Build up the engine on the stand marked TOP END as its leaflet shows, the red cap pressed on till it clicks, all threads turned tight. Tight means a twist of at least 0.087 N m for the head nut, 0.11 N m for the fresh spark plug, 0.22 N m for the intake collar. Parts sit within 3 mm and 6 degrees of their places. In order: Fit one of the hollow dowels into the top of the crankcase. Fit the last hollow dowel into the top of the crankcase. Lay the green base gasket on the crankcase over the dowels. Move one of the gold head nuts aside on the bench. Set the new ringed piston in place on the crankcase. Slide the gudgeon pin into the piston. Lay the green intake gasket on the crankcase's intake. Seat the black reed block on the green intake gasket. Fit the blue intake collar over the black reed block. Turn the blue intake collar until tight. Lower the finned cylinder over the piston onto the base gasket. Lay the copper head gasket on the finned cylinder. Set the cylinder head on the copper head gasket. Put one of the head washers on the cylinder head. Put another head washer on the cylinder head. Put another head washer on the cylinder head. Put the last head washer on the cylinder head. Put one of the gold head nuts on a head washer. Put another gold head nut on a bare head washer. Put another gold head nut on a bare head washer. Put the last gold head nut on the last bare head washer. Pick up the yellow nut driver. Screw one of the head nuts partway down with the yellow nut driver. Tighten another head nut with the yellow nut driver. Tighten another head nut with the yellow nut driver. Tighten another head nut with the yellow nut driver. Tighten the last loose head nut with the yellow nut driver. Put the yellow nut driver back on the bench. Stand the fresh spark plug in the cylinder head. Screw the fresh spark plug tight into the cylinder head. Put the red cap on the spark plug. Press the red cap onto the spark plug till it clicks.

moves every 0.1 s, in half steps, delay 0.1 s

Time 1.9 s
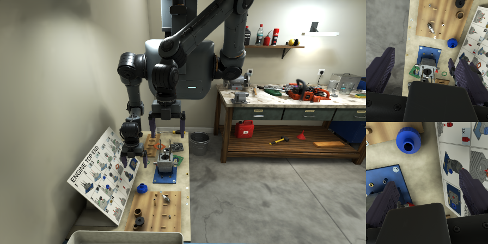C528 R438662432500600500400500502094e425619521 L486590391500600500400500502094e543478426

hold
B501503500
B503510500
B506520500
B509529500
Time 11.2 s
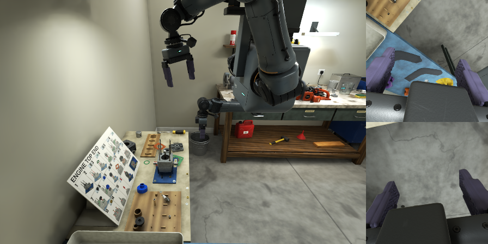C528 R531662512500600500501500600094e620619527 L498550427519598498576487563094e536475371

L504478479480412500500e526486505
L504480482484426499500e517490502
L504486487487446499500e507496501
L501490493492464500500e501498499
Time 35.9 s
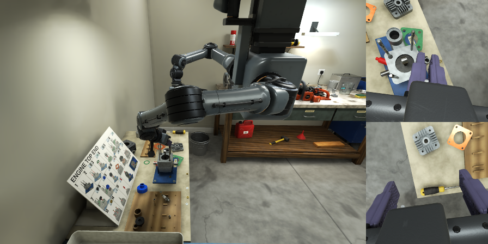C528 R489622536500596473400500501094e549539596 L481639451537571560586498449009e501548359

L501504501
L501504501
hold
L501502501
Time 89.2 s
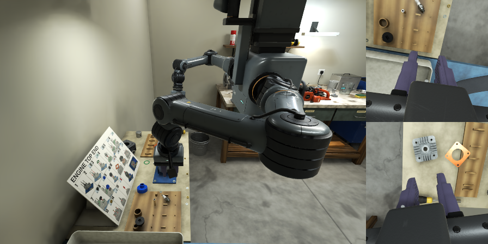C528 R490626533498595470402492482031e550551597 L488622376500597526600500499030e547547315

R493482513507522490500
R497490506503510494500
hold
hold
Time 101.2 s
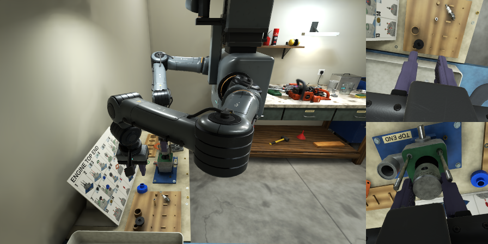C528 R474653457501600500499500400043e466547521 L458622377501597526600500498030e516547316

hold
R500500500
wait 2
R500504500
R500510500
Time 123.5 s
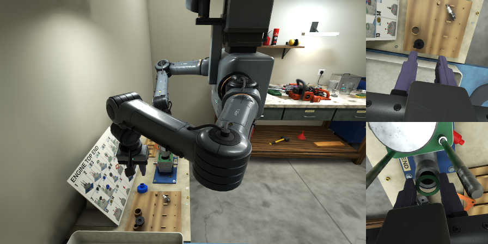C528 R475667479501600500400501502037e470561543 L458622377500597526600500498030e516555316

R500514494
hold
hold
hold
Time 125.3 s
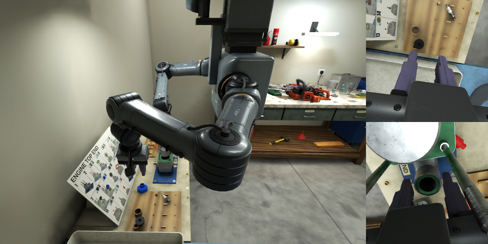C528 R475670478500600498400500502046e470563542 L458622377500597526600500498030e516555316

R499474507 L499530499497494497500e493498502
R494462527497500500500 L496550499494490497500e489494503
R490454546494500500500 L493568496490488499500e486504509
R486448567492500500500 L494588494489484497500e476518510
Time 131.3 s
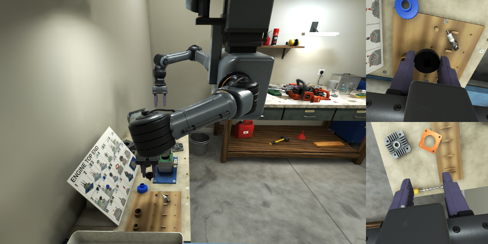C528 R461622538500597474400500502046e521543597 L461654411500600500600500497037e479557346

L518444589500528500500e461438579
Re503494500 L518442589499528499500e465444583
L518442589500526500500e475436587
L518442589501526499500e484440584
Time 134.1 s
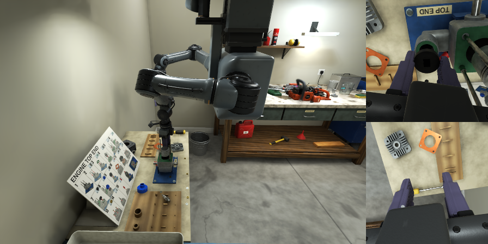C528 R461622538500597474400500502046e521543597 L475664480501600500473500404037e467551420

R500498500 L499522501
L500520500
hold
L500504500
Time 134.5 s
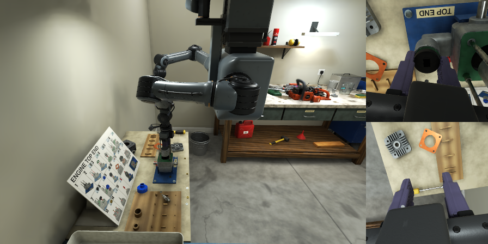C528 R461622538500597474400500502046e522543597 L475669480500600500473500404037e467556420

hold
hold
L500504500
L500510500e500516497
Le498520493
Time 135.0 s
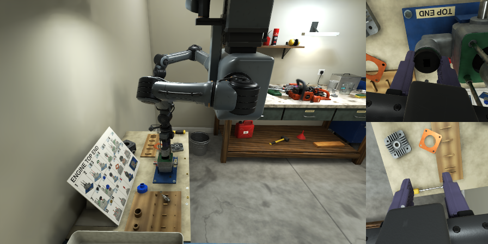C528 R461622538500597474400500502046e522543597 L475670480500600500473500404037e468557420

hold
hold
hold
L500502500500500500510
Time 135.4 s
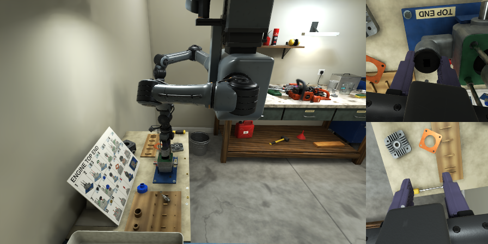C528 R461622538500597474400500502046e522543597 L475671480500600500473500404037e467559419

hold
hold
hold
hold
hold
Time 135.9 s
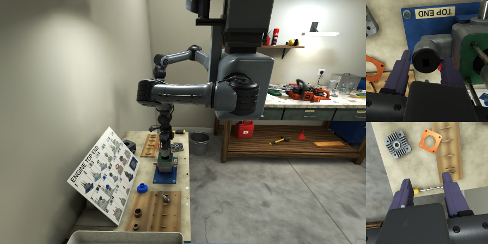C528 R461622538500597474400500502046e522543597 L475671480500600500473500404047e467559419

hold
R500500500
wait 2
L500486500e498498493
L500468500e495500485
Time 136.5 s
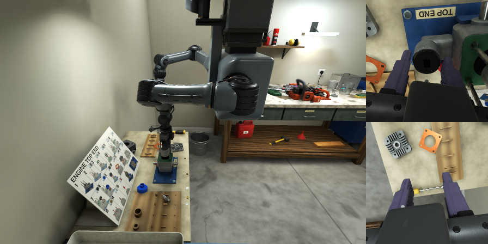C528 R461622538500597474400500502046e522543597 L475671480500600500473500404047e467560420

L500450500499492499500
L501434499497482500500
L496412496496472502500e496440490
L493400490494464500500e498426487
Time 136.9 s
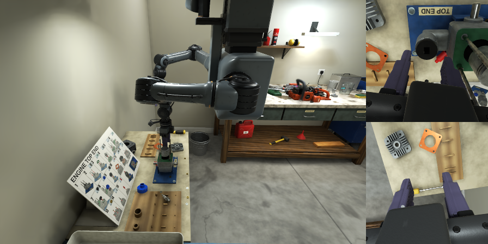C528 R461622538500597474400500502046e522543597 L475658480500600499482499402047e466556416

L490398479494458500500e502420483
L484404465493456502523e505414472
L473416447493454502500e509412462
L467430430493452502500e509424445
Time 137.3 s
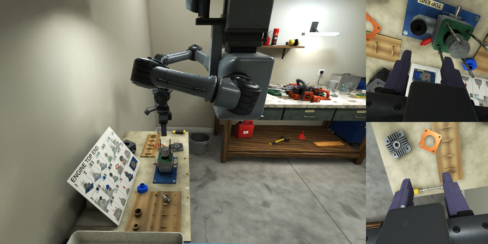C528 R461622538500597474400500502046e522543597 L472636474500600495513495401047e467538412

L458448416493452504500e505448431
L454468409493456504500e510454432
L454484406494460503500e510466432
L452494402494462503500e505484428
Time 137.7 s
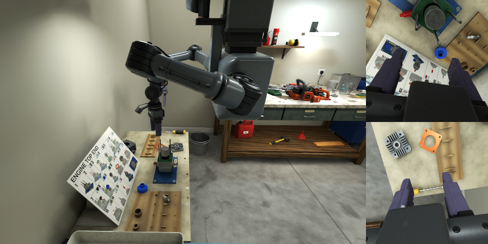C528 R461622538500597474400500502046e522543597 L463626455500600490547491412070e469525398

L452508402494462503500e503502431
L454518406494460506500
L458538413493456507500
L461558422493454507500
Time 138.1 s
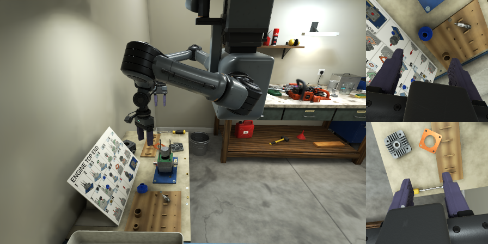C528 R461622538500597474400500502046e522543597 L453629434500599486571490431070e470524383

L470578441493454507500
L479592458493454510500
L488602478495460509500
L496606490495464509500
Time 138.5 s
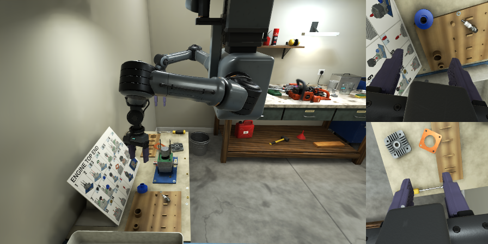C528 R461622538500597474400500502046e522543597 L447647422500598482591492460070e467536377

L500606497495464509500
L501602499496466507500
L500590500496472507500
L500574500496476507500
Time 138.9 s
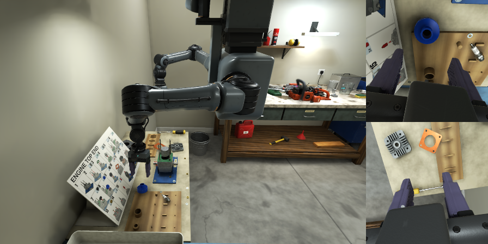C528 R461622538500597474400500502046e522543597 L446670421501598478599496486070e464554382

L500552500499482504500
L500532500500490503500
L500516500500496503500
hold
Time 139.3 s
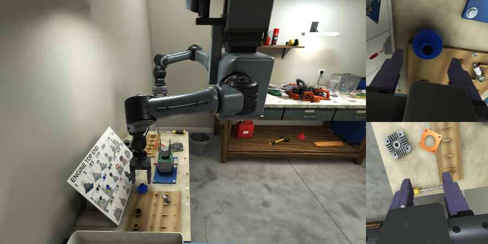C528 R461622538500597474400500502046e522543597 L447680421500597476600499497070e465564386

hold
hold
hold
L499512499497500500500
L499528499
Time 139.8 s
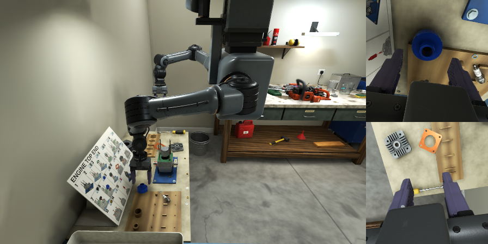C528 R461622538500597474400500502046e522543597 L446680421500597476600499497070e465564386

L500538500496500499500e506542511
L500538497e507552510
L501532499497500500500e507536507
L499522499
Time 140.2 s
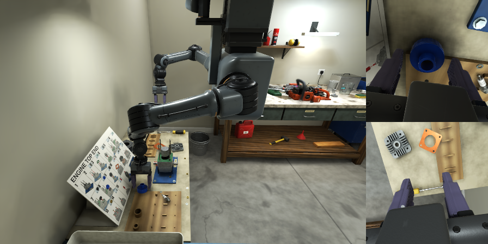C528 R461622538500597474400500502046e522543597 L446688421501596473600499498070e466572388

L500512500
hold
hold
L500500500500500500474
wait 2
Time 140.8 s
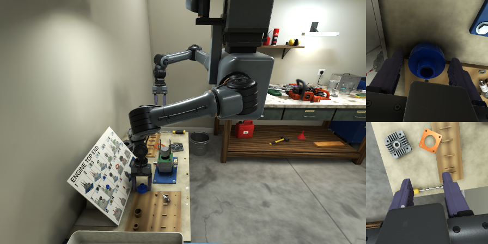C528 R461622538500597474400500502046e522543597 L446691421500596473600499497070e466574389

hold
hold
hold
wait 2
L499484501
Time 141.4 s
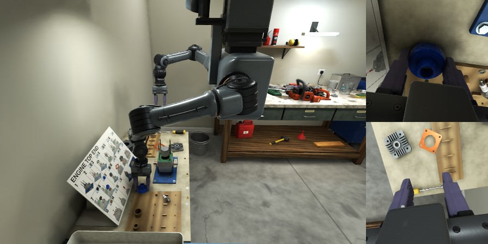C528 R461622538500597474400500502046e522543597 L446691421500596473600499497053e466575389

L499468501500498500500
L499448499500490503500
L501430499500482506500
L500410500500476506500
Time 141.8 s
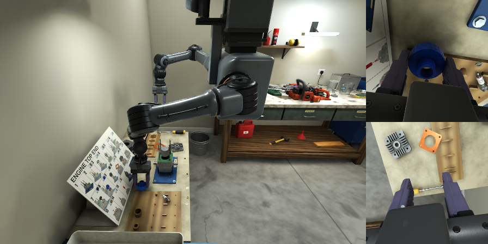C528 R461622538500597474400500502046e522543597 L446684421500596473600500501053e466571387

L500396500500472506500e495424476
Re500500500 L500390503502470507500e494400492
L502390507500470508500e500386503
L510394518502470507500e506388517
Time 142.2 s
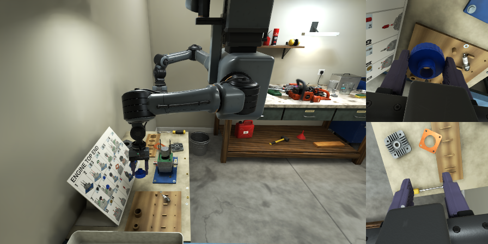C528 R461622538500597474400500502046e522543597 L446662421500597474598506521053e464554381

L519400535503470506500e510402524
L527414556503470506500e512416539
L537432574504474504500e511442546
L544450587504478504500e510458556
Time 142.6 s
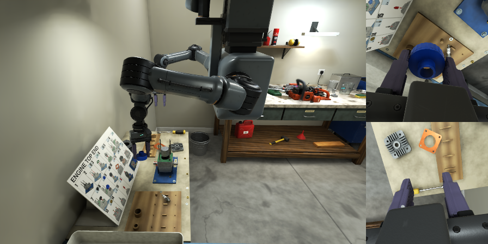C528 R461622538500597474400500502046e522543597 L450641429500597476590511543053e466533386

L547468592506482503500e509470566
L548486598506486503500e506488569
L548496601507488501500e503508569
L550500601507490501500e503516569
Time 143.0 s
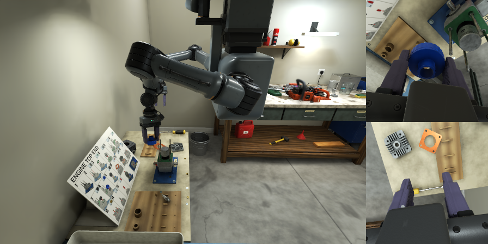C528 R461622538500597474400500502046e522543597 L460633449500598480583511555053e468526400

L549504599509490503500e506518569
L546524594510490501500
L540548585511490503500
L528576560514490502500e492572528
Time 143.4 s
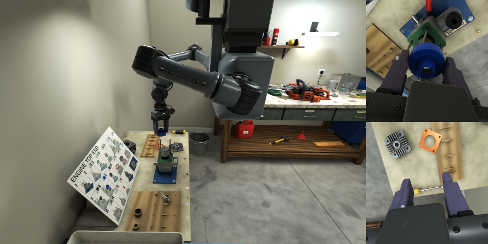C528 R461622538500597474400500502046e521543597 L471635470501599485578509562053e469531416

L515596531516492501500e487580505
L504594510514494500500
L499582504511494500500
L499560501508496500500
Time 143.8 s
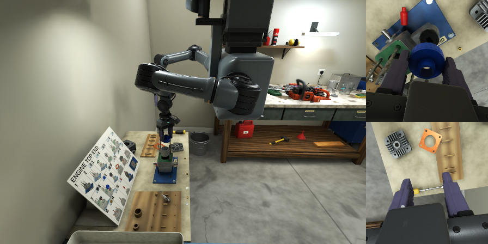C528 R461622538500597474400500502046e522543597 L475653479501600495574503568053e468546420

L500538500506498503500
L499518499
hold
hold
